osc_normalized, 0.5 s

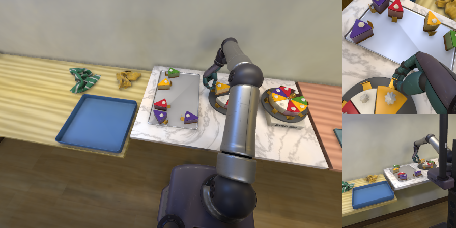R 638 14 93, -34 -33 -88, -5 94 -34, 0, tips 15 41 124, 23 52 124, 6 54 124, -10 42 56, -22 41 51. Base. Camera 13 164 740, 53 8 -85, 15 -99 0

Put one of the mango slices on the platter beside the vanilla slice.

[-0.003, 0.001, -0.030, -0.005, 0.007, -0.012, 1.00, -0.010, 0.001, 0.003, 0.000, 0.000, 0.000, 0.000, 0.000, 0.000, 0.000, 0.000, 0.000, 0.000, 0.000, 0.000, 0.000, 0.000, 0.000]
